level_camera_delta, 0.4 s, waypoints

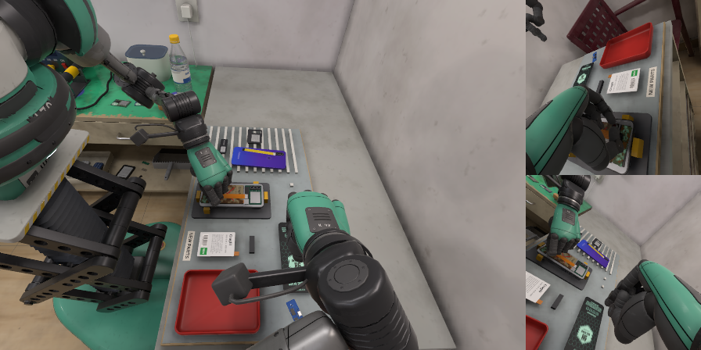R 71 357 192, -1 97 26, -1 -26 97, 0, tips 21 44 81, 18 47 124, 6 44 74, -10 40 66, -22 38 60. L -97 488 342, 3 100 -4, -60 5 80, 0, tips 18 -36 106, 19 -56 108, 6 -44 67, -10 -42 60, -22 -40 54. Base. Camera 538, 5 75 66, 100 -6 0

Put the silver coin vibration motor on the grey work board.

R500500500500500500500t500500500i500501501m500500500r500500500l500500500 L645500497500500500500t500498499i500502499m500500500r500500500l500500500 B500500500
